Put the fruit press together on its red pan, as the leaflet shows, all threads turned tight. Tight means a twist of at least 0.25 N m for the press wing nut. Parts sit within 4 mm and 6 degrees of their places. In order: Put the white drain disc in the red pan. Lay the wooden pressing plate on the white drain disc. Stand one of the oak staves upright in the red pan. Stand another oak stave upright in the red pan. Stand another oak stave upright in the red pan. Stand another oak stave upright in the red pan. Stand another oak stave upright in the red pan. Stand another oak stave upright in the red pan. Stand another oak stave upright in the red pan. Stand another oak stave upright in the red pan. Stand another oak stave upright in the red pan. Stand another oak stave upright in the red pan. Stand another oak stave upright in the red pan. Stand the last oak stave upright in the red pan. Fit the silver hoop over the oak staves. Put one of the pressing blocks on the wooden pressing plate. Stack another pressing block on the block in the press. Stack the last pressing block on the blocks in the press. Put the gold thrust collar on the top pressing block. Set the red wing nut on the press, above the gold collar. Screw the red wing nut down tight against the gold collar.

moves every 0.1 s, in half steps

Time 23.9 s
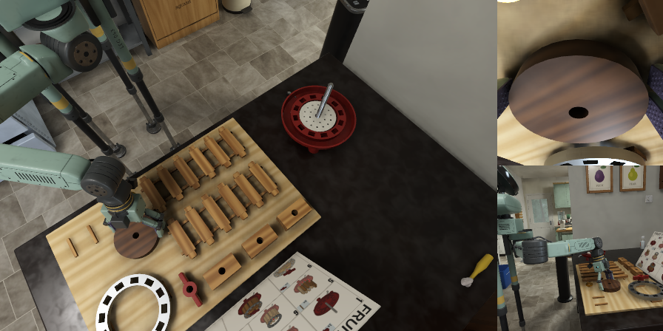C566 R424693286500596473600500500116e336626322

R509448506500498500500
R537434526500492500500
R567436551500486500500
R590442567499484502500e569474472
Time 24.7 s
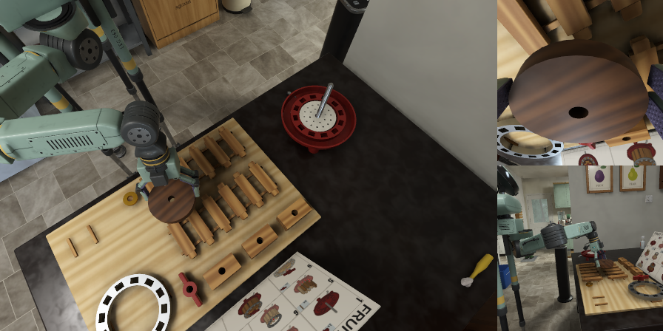C566 R453671307504596473598501519116e358615316

R601452574500480500500
R601450574500480500500
R603450574500480500500
R601452572501482498500
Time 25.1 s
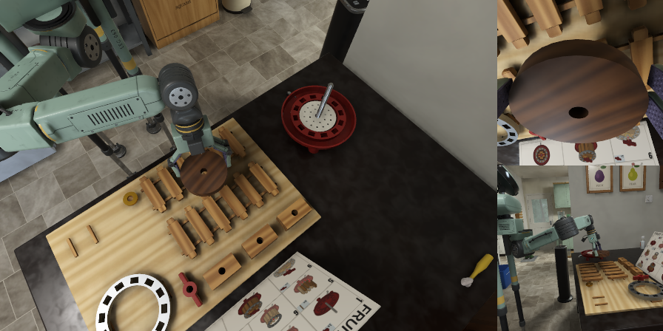C566 R474661322507596474595501532116e380608315

R599454571501482498500
R599452573499482498500
R599452573499482498500
R599452571501482498500
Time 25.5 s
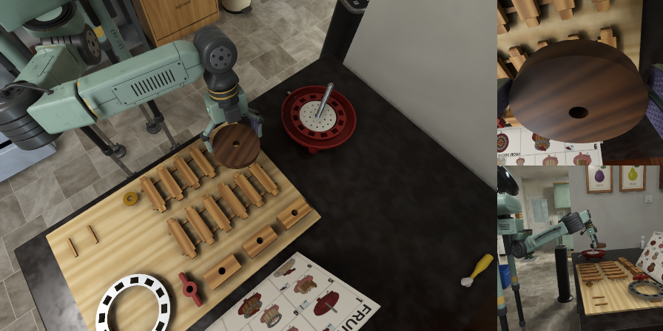C566 R495651337511596475590501543116e401603319

R601452572501480498500
R599456571500480500500
R597462571499482498500
R595468570499482498500
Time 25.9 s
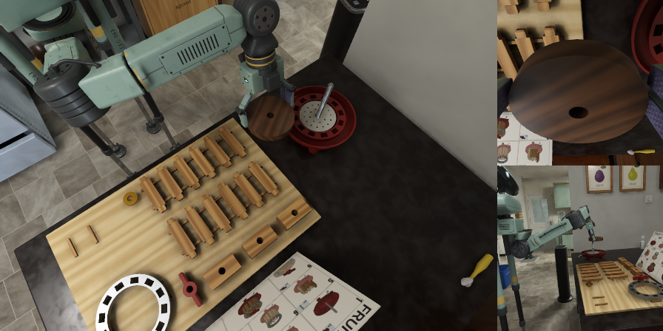C566 R513644350513596477584501554116e422600330

R593476565499484498500
R589484562499484498500
R586492559499484498500
R582498558499484498500
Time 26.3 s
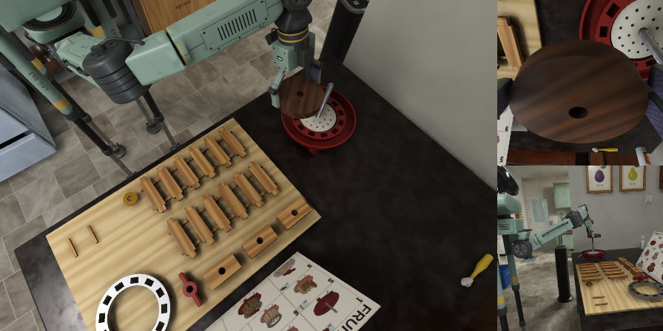C566 R533640365517596479577501564116e439600343

R579504554499486498500
R577508553501488498500
R576510551501488498500
R570508547499488498500
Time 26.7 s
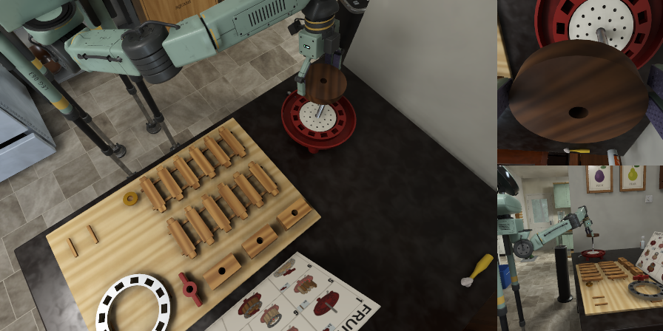C566 R549641376518596481571501571116e453603358

R560508540499490498500
R537504524499494498500
R515502506
hold
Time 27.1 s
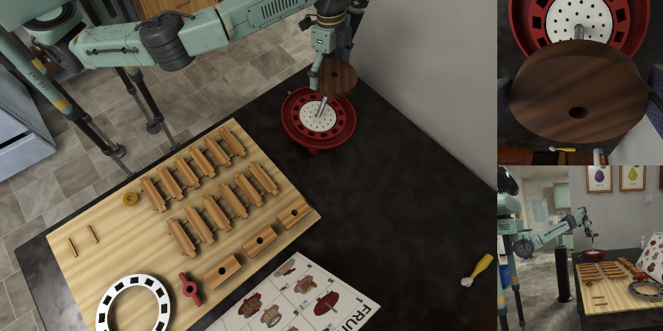C566 R555642380520596481568500573116e459606369

hold
R500500500
hold
hold
R502500501
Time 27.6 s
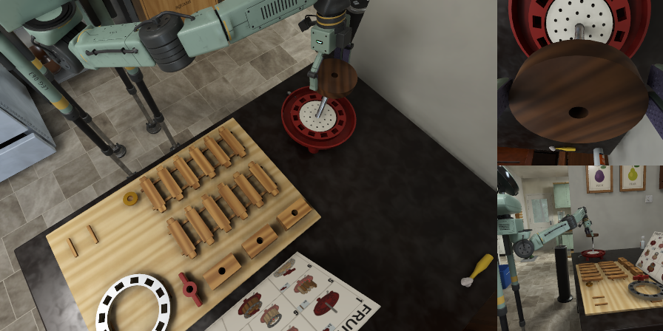C566 R555642380520596481568500573116e458606368

hold
hold
hold
R499500498
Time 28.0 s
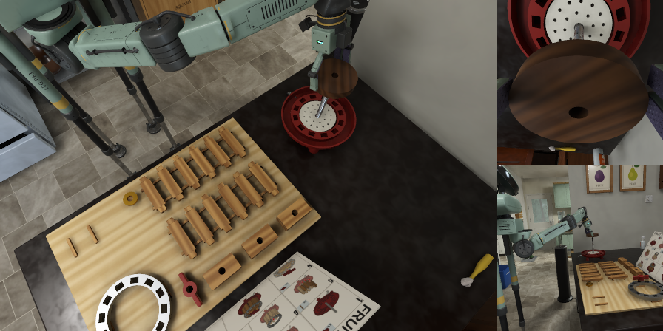C566 R556642380520596481568500573116e459606369

R499504498500498500500
R499508498
R499510498
R498512499
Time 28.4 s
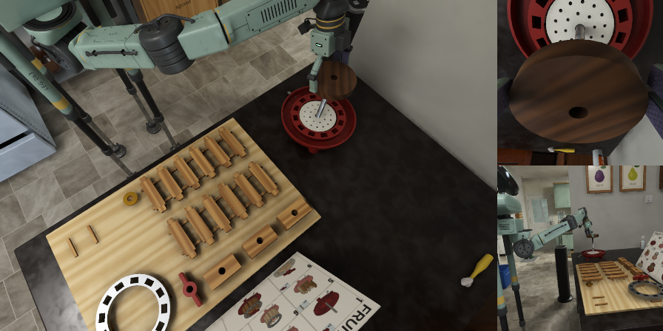C566 R555644379520596481567500574116e458606368

R500516500
R500522500
R501528498
R500536500499500498500
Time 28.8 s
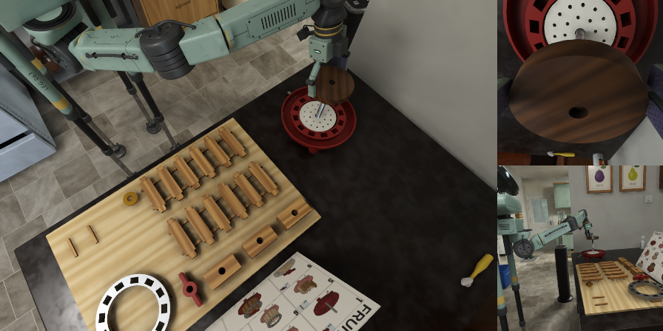C566 R555649379520596481567500574116e458608366

R500546500497500497500
R500568500493500494500
R501586498492500492500
R500594500494500490500
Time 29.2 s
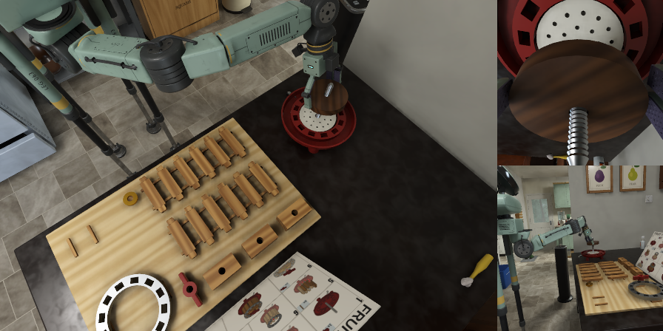C566 R556662380524594477567501574116e457613360

R498594499498500493500
R498580499499500498500
R500562500
R500538500
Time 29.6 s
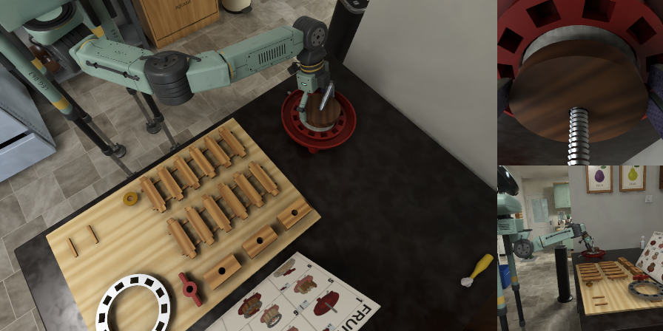C566 R555679379526593475568501574116e457620357

R500526500
R500514500
hold
hold
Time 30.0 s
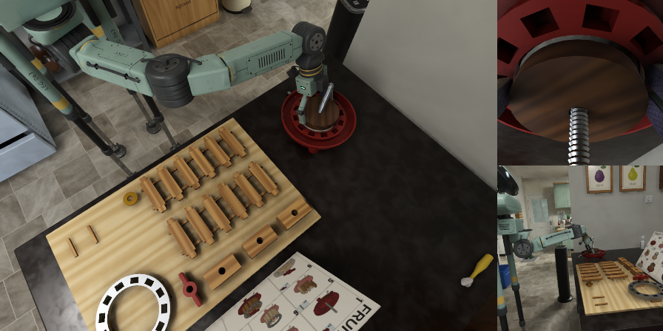C566 R555682379526593476567500574116e457622356

R500502500500500500510
hold
R498498501
R487482511
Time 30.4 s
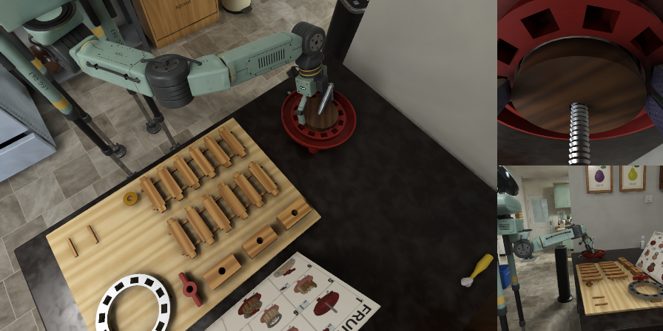C566 R555682380526593476567500574120e457622356

R471468517
R447460497e469476459
R427462462
R407472435
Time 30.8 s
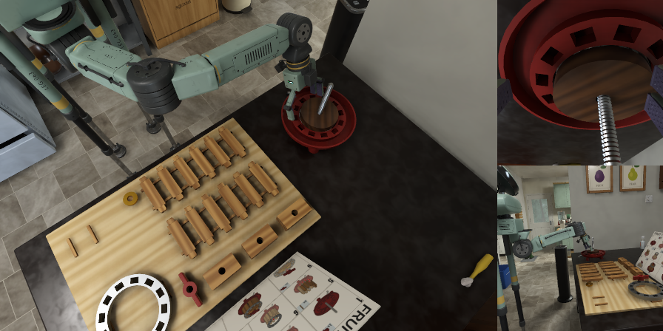C566 R543674377527593475567500574120e451617348

R398484424
R394490417499500502500
R394490417
R395490419
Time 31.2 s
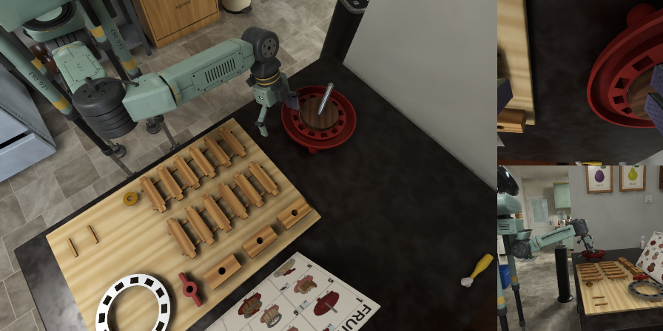C566 R525672363528593475567500574120e431612330

R395492419
R395492417e385496443
R395490417e379502450
R394490417
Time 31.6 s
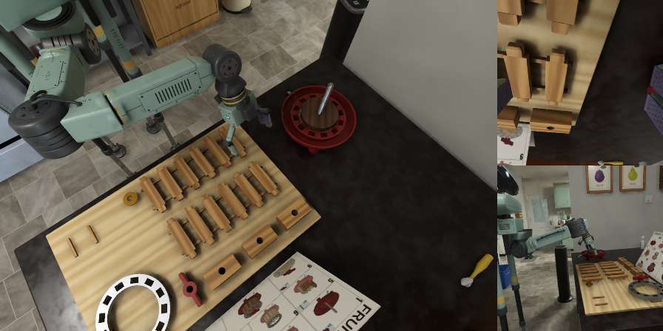C566 R503670346527593475567500574120e407610318

R399492420
R406492426
R421494438
R450496460
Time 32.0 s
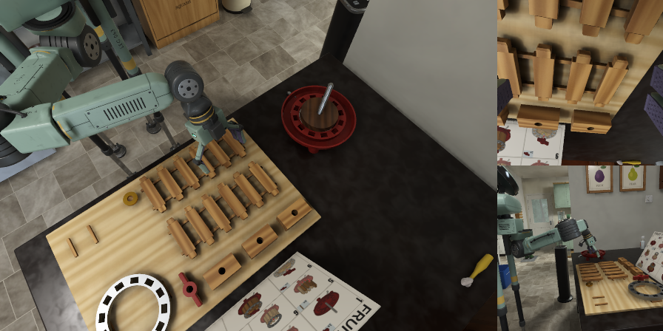C566 R483668331527593476567500574120e383611314

R481500485
hold
hold
hold
hold
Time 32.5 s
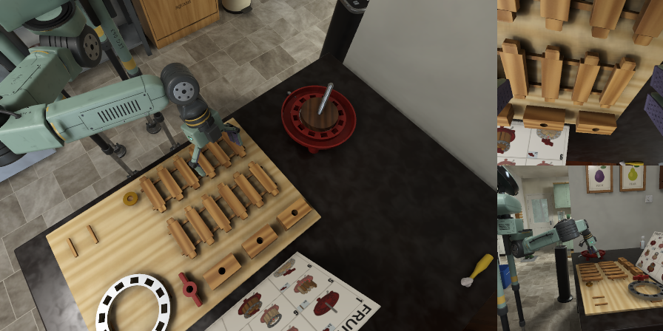C566 R482668330526593475567500574120e380611314

hold
R501500498
hold
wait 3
B499503499
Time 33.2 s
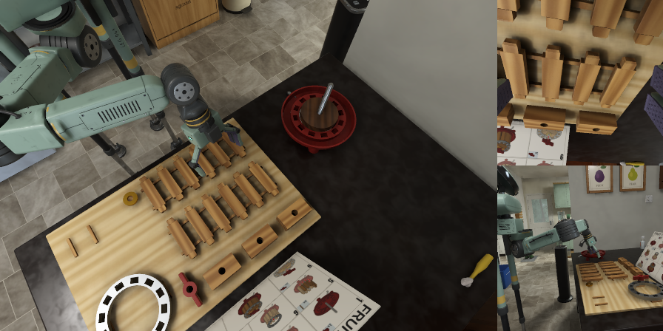C566 R482668330526593475567500574120e381611314

B498507498
B498511498
B498515497
R500500500 B497518496
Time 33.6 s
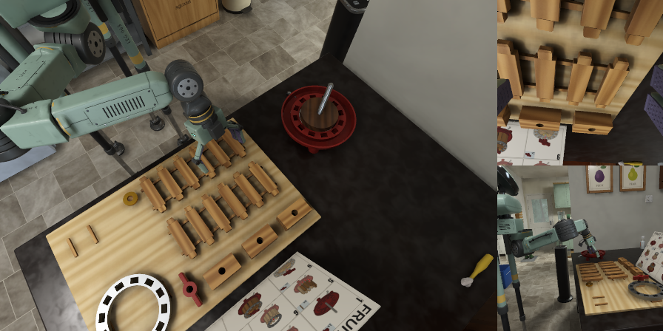C566 R484668332526593475568500573120e382611317

B496522495
B495525496
B495528495
B494531494
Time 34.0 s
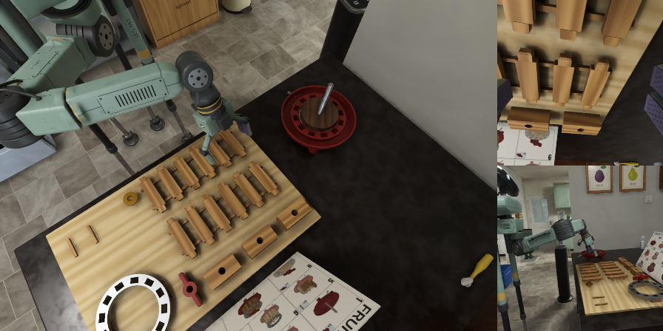C566 R489668339526593475569500572120e387611324

B494534493
B493537493
B493539492
R500500500 B492542491
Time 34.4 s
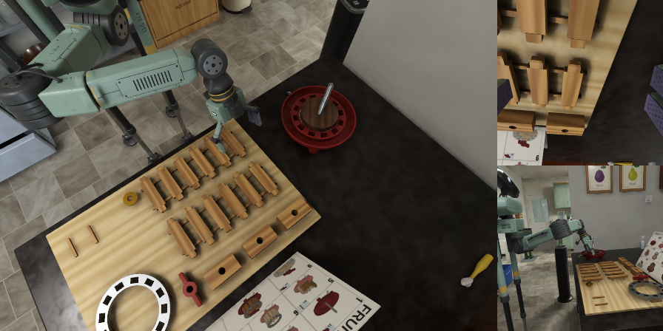C566 R496668348525593474570500571120e393611335

B492543491
B492545491
B492545491
B492547491
